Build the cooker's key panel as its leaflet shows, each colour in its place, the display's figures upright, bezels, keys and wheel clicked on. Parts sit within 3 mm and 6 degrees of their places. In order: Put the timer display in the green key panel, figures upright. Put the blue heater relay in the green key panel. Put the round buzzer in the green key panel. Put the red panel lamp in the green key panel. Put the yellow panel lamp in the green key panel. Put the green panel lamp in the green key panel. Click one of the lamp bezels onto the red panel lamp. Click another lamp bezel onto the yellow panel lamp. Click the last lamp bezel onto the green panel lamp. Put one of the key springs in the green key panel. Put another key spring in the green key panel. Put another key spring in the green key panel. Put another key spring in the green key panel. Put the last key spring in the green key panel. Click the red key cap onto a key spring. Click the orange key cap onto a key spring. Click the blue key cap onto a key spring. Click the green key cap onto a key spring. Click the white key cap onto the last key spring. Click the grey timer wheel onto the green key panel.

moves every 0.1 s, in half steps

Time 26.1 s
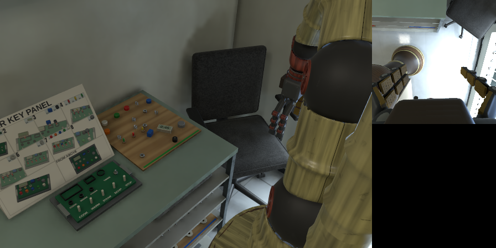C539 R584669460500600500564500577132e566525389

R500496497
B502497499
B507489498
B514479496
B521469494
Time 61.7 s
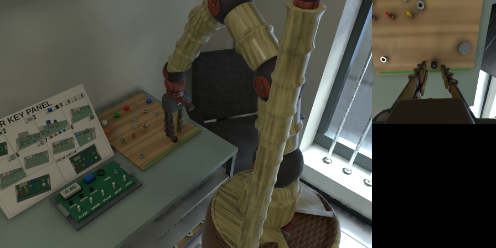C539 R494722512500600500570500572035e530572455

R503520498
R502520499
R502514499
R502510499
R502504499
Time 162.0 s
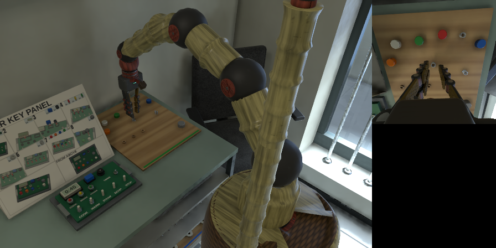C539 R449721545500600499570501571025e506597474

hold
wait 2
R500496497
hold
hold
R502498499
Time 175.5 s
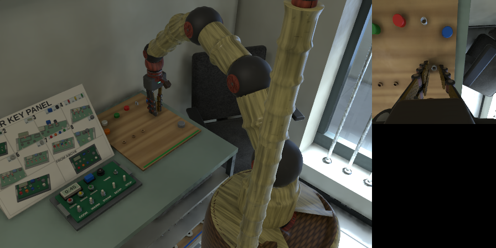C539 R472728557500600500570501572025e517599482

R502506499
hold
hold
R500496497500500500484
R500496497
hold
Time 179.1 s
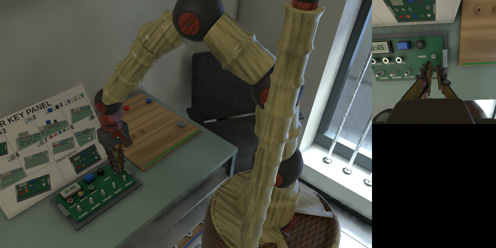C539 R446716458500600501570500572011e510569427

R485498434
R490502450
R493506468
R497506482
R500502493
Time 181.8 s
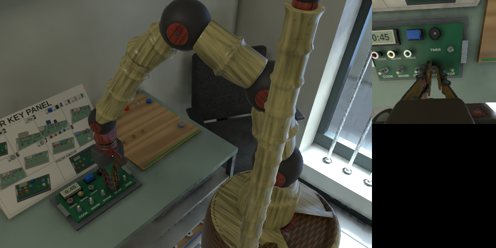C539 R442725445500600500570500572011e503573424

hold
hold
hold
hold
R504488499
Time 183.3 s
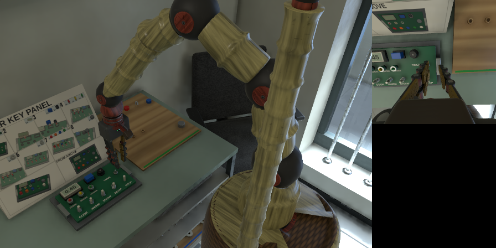C539 R445717467500600499570501572025e508571433

R513496603
R512496602
R510496603
R510498606
R507498605
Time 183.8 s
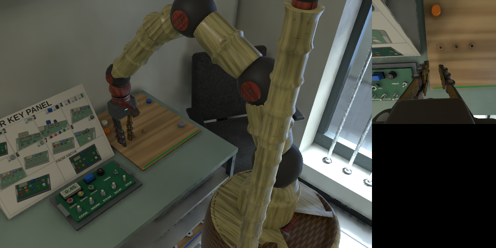C539 R448717498500600499570501572025e508576447

R507498605
R506496604
R506496604
R506496604
R504496605
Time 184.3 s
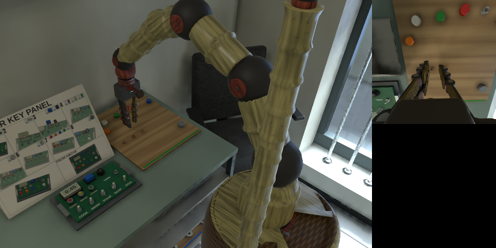C539 R449717526500600499570501572025e507585462

R503496603
R503496603
R502498604
R500498603
R499500601
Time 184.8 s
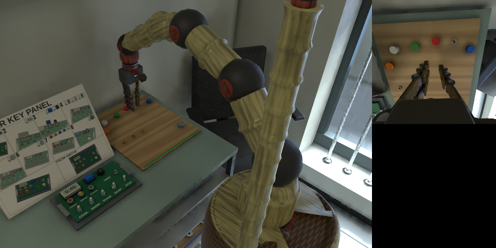C539 R449717551500600499570501572025e506599477

R499506591
R499514581
R499516564
R499514548
R499506531
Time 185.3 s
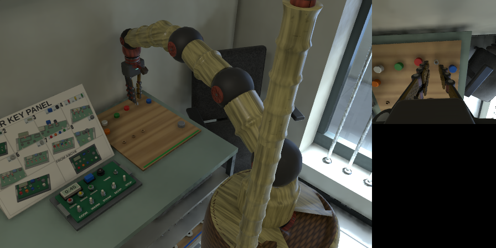C539 R448721572500600499570500572025e505617489

R499500518
hold
R502498499
hold
hold
R502502496
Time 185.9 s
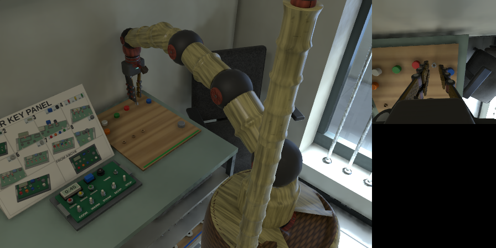C539 R448721574500600500570500572025e505620490

R502508496
R502518496
R502524496
R503524498
R502518499
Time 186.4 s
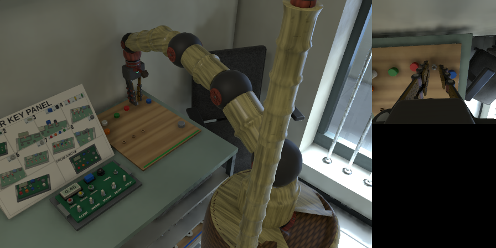C539 R448726574500600500570500572025e504622491

R502510496
R502504496
hold
R500498497
R500498497500500500484
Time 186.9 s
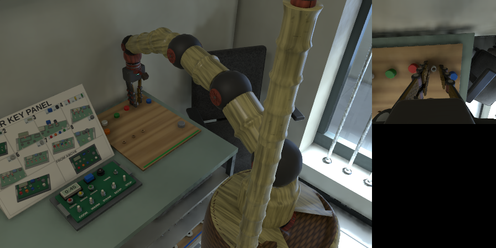C539 R448729574500600500570500572025e504624491

hold
hold
hold
hold
hold
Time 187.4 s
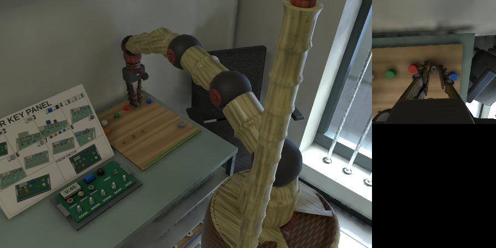C539 R448729574500600500570500572019e504624491

hold
hold
hold
R502496496500500500497
R502494496
R503488498
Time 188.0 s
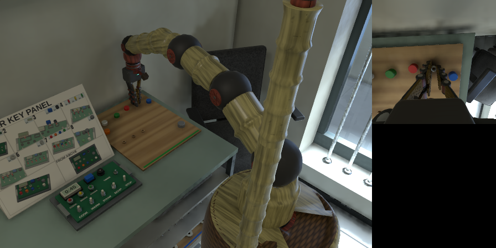C539 R448729574500600500570500572011e504624491

R502478499
R501464494
R502454486
R503452470
R502458450
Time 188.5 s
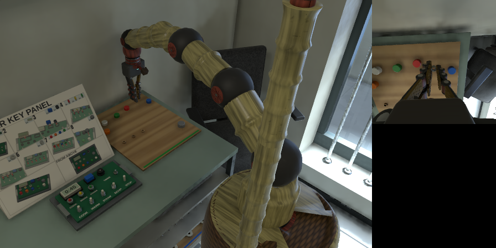C539 R449721572500600500570500572011e505616489

R501468429
R502478410
R502486398
R503492395
R503496395
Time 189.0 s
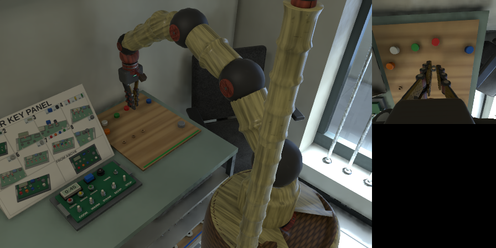C539 R449716551500600501570500572011e507596475

R504498394
R504496394
R504496394
R504496396
R504496394
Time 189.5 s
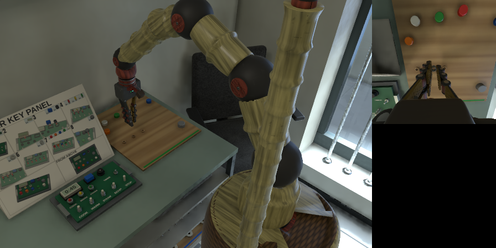C539 R449716520500600501570500571011e508583459

R503496395
R504496396
R506498395
R504496396
R504496396
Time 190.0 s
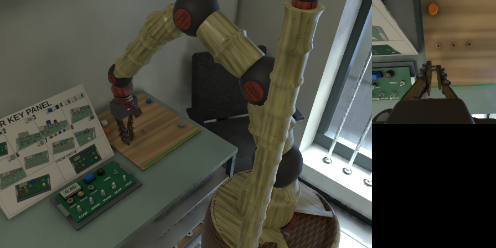C539 R450716492500600501570500572011e510574444

R505496398
R507498397
R505498401
R504496409
R505498421
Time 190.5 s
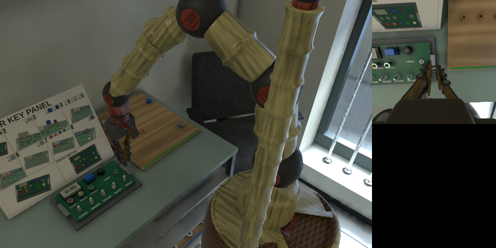C539 R450716465500600501570500572011e512569431

R504500436
R502502453
R503506470
R502506483
hold
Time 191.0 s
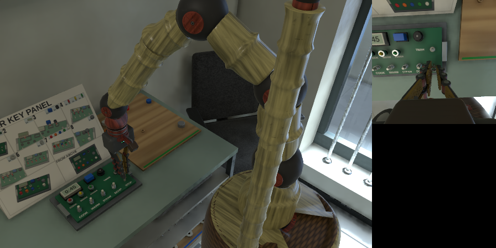C539 R450718454500600500570500572011e512568426

R503498498
hold
hold
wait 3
R504496502
hold
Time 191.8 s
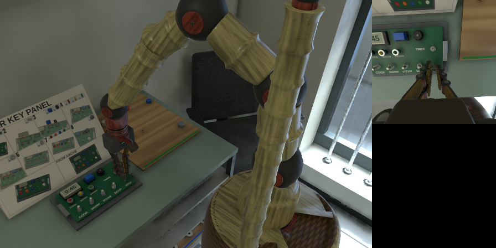C539 R450718454500600500570500572011e512568426

hold
R503498500
hold
hold
R503498500
R503502500
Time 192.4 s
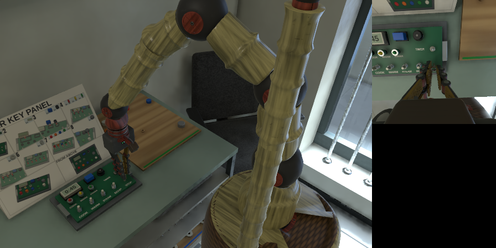C539 R451718454500600500570500572011e512568426

R503506500
R503506500
R503502500
R503500500
hold
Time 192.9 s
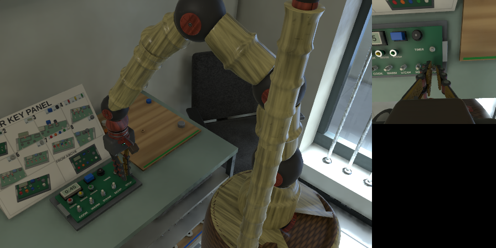C539 R451720454500600500570500572011e511569427

hold
hold
R502502499
R503510500
R503518500
R503518500
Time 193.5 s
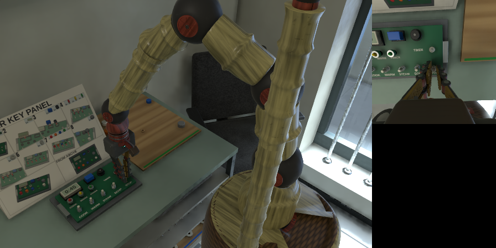C539 R451723454500600500570500572011e509570427

R502514499
R502508499501500502509
hold
hold
hold
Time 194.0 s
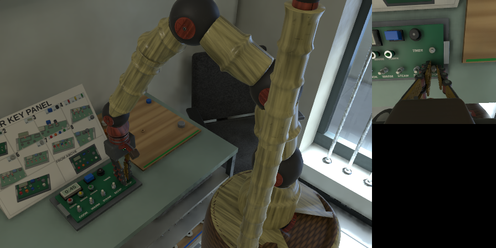C539 R451725454500600500570500572018e508572428

hold
hold
R503496500
R503488500
R503478500
R503468500
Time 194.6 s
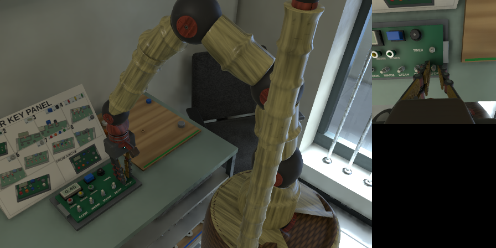C539 R451723454500600500570500572020e509571427

R504462505500500500516
R506466518
R508474534
R510486560
R513492583
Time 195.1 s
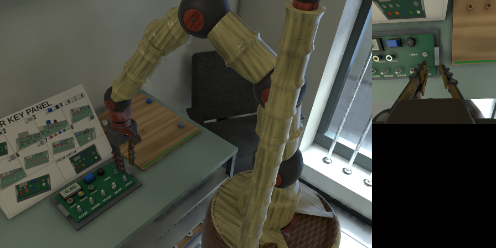C539 R452717463500600500570500572037e513568429

R515496599
R513496606
R510496608
R505496609
R502498609
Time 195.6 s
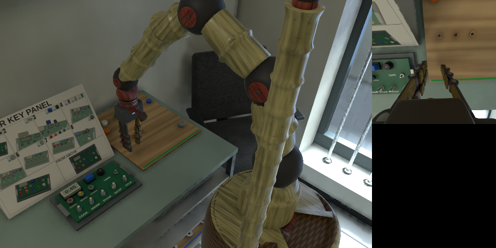C539 R454717492500600499570501572036e513573443

R498498610
R496498606
R491496607
R488496607
R484496608
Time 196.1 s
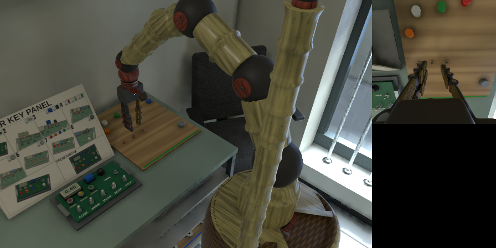C539 R452717521500600499570500572036e510582459

R480498606
R476498607
R472498605
R470498603
R470504593501500502500
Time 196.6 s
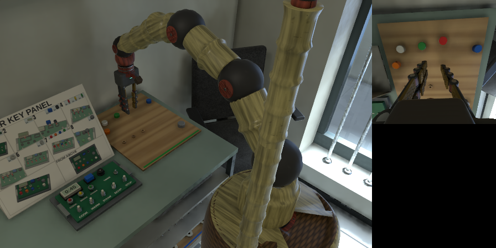C539 R444717549500600499570500572036e504598475

R470512583
R474516565
R478514550
R485506534
R492500519
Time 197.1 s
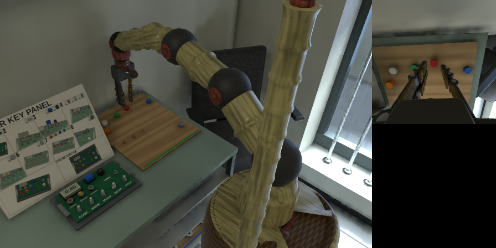C539 R438721564500600499570501572036e500616485

R498498507
hold
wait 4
R500496497
hold
R502496496
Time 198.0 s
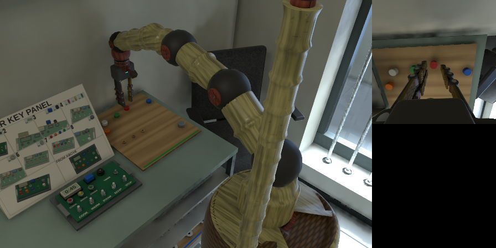C539 R438721565500600500570500572036e500617485

R502496496
hold
hold
R502502499
R502510499
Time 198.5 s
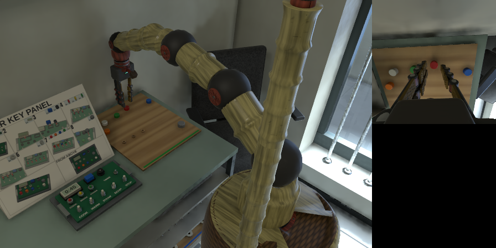C539 R438722565500600500570500572036e500617485

R502520496
R502524496
R503522498
R502518499
R502512499
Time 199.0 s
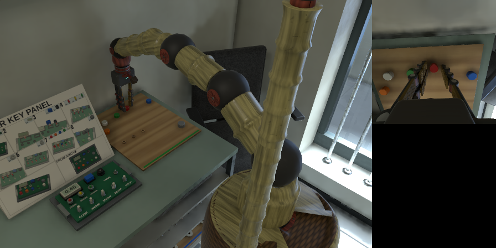C539 R438728565500600500570500572036e499621486

R502506496
R503500498
hold
R502496499500500500478
hold
hold
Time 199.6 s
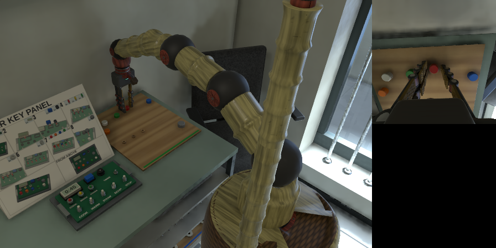C539 R438729565500600500570500572036e499622486

hold
hold
hold
hold
hold
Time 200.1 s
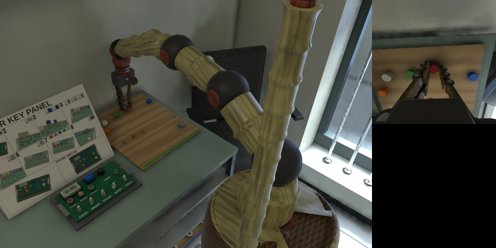C539 R438729565500600500570500572023e499622486

hold
hold
hold
R503490498
R503480498
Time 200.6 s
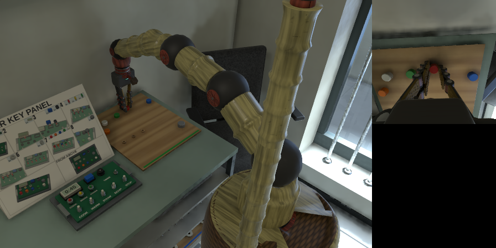C539 R438729565500600500570500572022e499621486

R504466495
R504456489
R512454473
R522458456
R531466431
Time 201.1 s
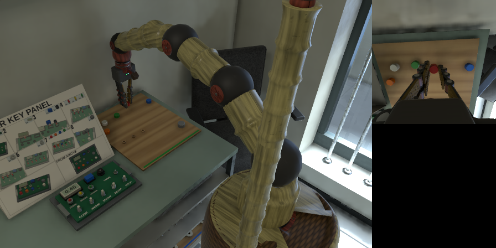C539 R440720561499600500570500572022e501610482

R535474413
R538484401
R537490397
R533496395
R527498394
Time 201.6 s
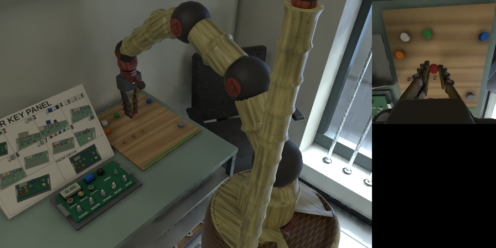C539 R448716537499600501570500572022e508589467

R521498396
R517496397
R514496396
R510496397
R504498399
